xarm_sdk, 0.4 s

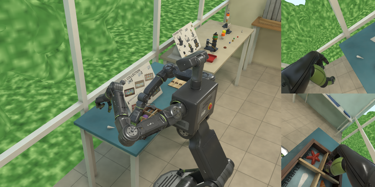R 371 131 33, 0 0 -100, -8 100 0, 1, tips 15 35 124, 16 56 125, 7 45 63, -10 42 56, -22 42 51. L 421 377 330, -1 -1 -100, -99 -17 1, 30, tips 15 -16 124, 15 -78 125, 6 -44 74, -10 -40 66, -21 -39 60. Base. Camera -590 1308 1398, 51 -64 -57, -78 -62 0
right.set_servo_cartesian([371.2, 131.5, 33.3, -179.9, 0.2, -175.6])
right.set_gripper_position(9)
right.move_thumb(14.9, 34.5, 124.3)
right.move_index(16.0, 56.0, 125.4)
right.move_middle(6.6, 45.2, 63.1)
right.move_ring(-10.4, 42.3, 56.0)
right.move_little(-21.9, 42.0, 51.0)
left.set_servo_cartesian([420.9, 377.1, 330.0, 179.4, -0.4, -80.2])
left.set_gripper_position(264)
left.move_thumb(15.0, -15.9, 124.3)
left.move_index(15.2, -77.7, 125.1)
left.move_middle(6.3, -43.8, 74.1)
left.move_ring(-10.2, -40.0, 65.8)
left.move_little(-21.0, -39.1, 59.5)
base.move(0.0, 0.0, 0.0)

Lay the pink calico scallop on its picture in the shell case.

right.set_servo_cartesian([371.2, 131.6, 29.3, -179.9, 0.2, -175.6])
right.set_gripper_position(4)
right.move_thumb(16.1, 44.5, 121.2)
right.move_index(17.7, 45.7, 121.6)
right.move_middle(6.6, 45.1, 63.0)
right.move_ring(-10.6, 42.6, 55.7)
right.move_little(-21.2, 41.2, 51.6)
left.set_servo_cartesian([420.9, 377.2, 330.0, 179.4, -0.4, -80.2])
left.set_gripper_position(260)
left.move_thumb(14.9, -16.1, 124.3)
left.move_index(15.2, -77.6, 125.1)
left.move_middle(6.3, -43.7, 73.5)
left.move_ring(-10.2, -40.0, 65.4)
left.move_little(-20.6, -39.2, 59.6)
